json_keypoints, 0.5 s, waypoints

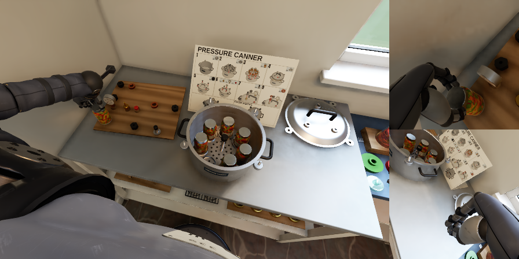R 449 -350 284, -1 1 -100, 64 76 0, 0, tips 14 42 124, 24 50 126, 6 51 125, -10 42 60, -21 40 54. L 407 633 108, 0 -1 -100, -6 -100 1, 39, tips 15 -19 124, 24 -73 125, 6 -73 125, -10 -40 64, -22 -39 58. Base. Head 25 57. Camera 114 30 724, 50 23 -84, 43 -91 0
{"right": {"points": [450.4, -350.7, 403.6, 442.9, -357.7, 283.7, 455.8, -342.4, 283.6], "thumb": [13.9, 42.3, 123.6], "index": [23.5, 49.8, 125.6], "middle": [5.5, 50.6, 125.4], "ring": [-9.6, 41.7, 60.1], "little": [-21.2, 40.4, 54.3]}, "left": {"points": [407.3, 633.7, 228.1, 405.7, 603.5, 108.3, 409.3, 662.7, 108.0], "thumb": [15.3, -18.6, 124.1], "index": [23.7, -72.7, 125.1], "middle": [5.9, -73.1, 124.9], "ring": [-10.1, -39.8, 64.1], "little": [-21.5, -39.2, 57.6]}, "base": [0.0, 0.0, 0.000], "head": [0.439, 0.990]}

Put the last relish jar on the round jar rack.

{"right": {"points": [449.4, -351.0, 403.7, 441.9, -358.0, 283.8, 454.8, -342.7, 283.7], "thumb": [13.9, 44.8, 122.9], "index": [22.9, 47.6, 125.2], "middle": [5.2, 48.6, 124.3], "ring": [-9.7, 41.8, 60.2], "little": [-20.9, 40.4, 54.3]}, "left": {"points": [411.5, 600.4, 252.6, 405.2, 578.9, 132.6, 417.5, 621.5, 132.5], "thumb": [17.4, -46.1, 116.8], "index": [21.7, -57.6, 122.1], "middle": [5.9, -58.6, 120.4], "ring": [-10.0, -40.3, 58.6], "little": [-20.9, -39.6, 53.6]}, "base": [0.0, 0.0, 0.001]}
